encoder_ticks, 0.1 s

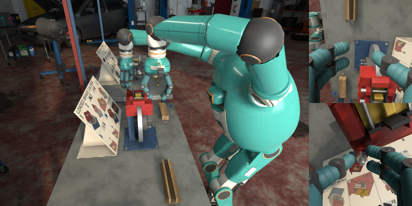R joints 120 45 -73 71 101 -100 -14, 577 -90 292, 0 1 -100, 39 92 1, 15, tips 0 -16 145, 12 15 146, -12 15 146. L joints 154 68 -111 101 -52 86 54, 460 169 363, 1 0 -100, 100 1 1, 30, tips 0 24 145, 12 -23 147, -12 -23 147. Torso joints 419. Base. Camera 525 795 686, -8 -87 -49, -100 9 -1
3413,2563,1220,2854,3198,913,1889,15,0,-16,145,12,15,146,-12,15,146,3802,2825,790,3194,1451,3026,2664,30,0,24,145,12,-23,147,-12,-23,147,419,0,0,2048

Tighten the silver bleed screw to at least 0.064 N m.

3414,2560,1228,2847,3194,905,1557,14,0,-16,145,12,15,146,-12,15,146,3806,2827,792,3194,1452,3029,2664,30,0,24,145,12,-23,147,-12,-23,147,417,0,0,2048
